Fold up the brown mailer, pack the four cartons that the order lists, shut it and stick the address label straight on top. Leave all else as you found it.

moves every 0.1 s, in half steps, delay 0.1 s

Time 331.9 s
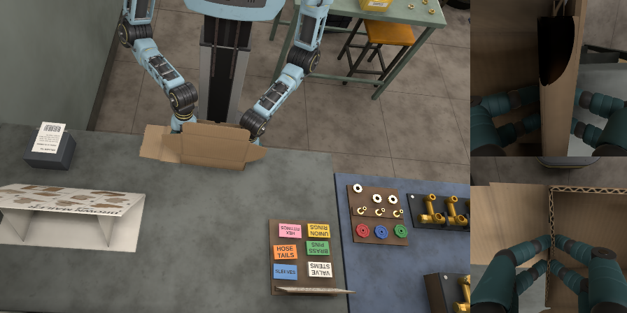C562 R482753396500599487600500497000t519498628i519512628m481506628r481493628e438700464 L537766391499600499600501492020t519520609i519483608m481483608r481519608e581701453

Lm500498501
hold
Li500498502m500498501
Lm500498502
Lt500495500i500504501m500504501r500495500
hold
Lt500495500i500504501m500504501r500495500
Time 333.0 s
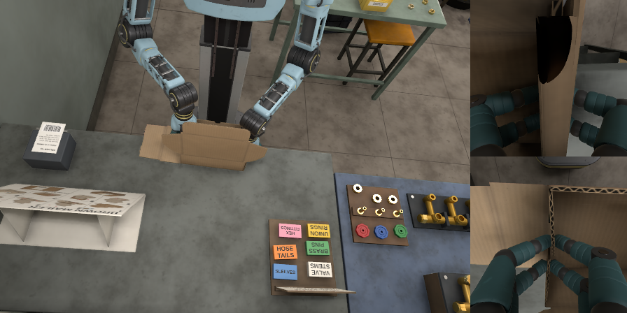C562 R482753396500599487600500497000t519498628i519512628m481506628r481493628e438700464 L537766391499600499600501492008t519515610i519490608m481490609r481515610e581701453

Li500504501m500504501
Li500499501m500504501
Lt500498499i500501500m500501500r500498499
Lt500496498i500503498m500503498r500495497
Lt500494496i500506496m500505496r500492495
Li500507495m500506495r500492495
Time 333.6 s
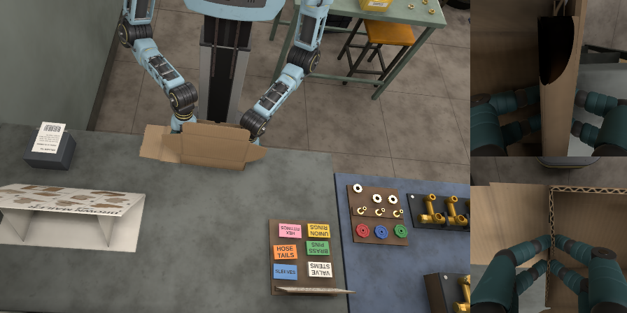C562 R482753396500599487600500497000t519498628i519512628m481506628r481493628e438700464 L537766391499600499600501492005t519513609i519492608m481492608r481513608e581701453

L502522501
hold
Li500506496
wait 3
L503524504
L503520504
L503510504
L503506504
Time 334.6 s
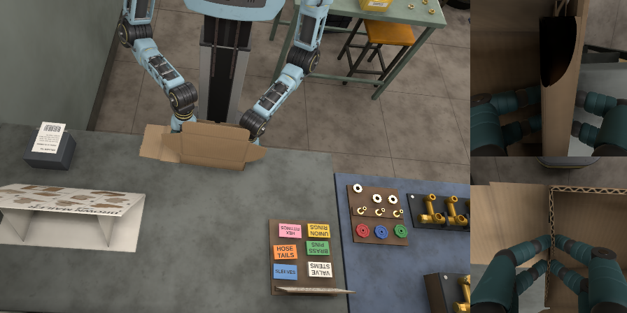C562 R482753396500599487600500497000t519498628i519512628m481506628r481492628e438700464 L537766391499600499600501492004t519513609i519492608m481492608r481513608e581701453

hold
hold
hold
Rt500500501r500510496
Rt500491504i500496500m500499501r500501501
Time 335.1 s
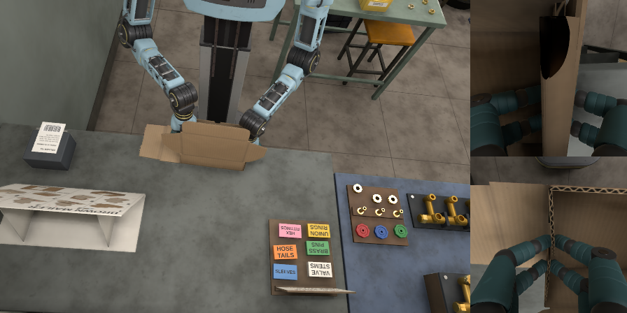C562 R482753396500599487600500497000t519497628i519511628m481506628r481492628e438700464 L537766391499600499600501492005t519513609i519492608m481492608r481513608e581701453

Rt500474507i500517507m500521507r500480507
Rt500458505i500543507m500546506r500458506
R501504498500500500500t500449499i500551502m500553501r500450502
R500500500t500462496i500540497m500542496r500458497
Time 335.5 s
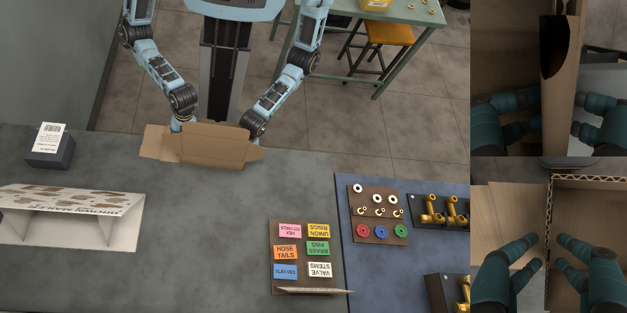C562 R482754395500599488600500497056t519463636i519535635m481534636r481467635e438700464 L537766391499600499600501492005t519513609i519492608m481492608r481513608e581701454

hold
Rm500510497
Ri500504499
R502496501t500505499i500495499m500495499r500505499
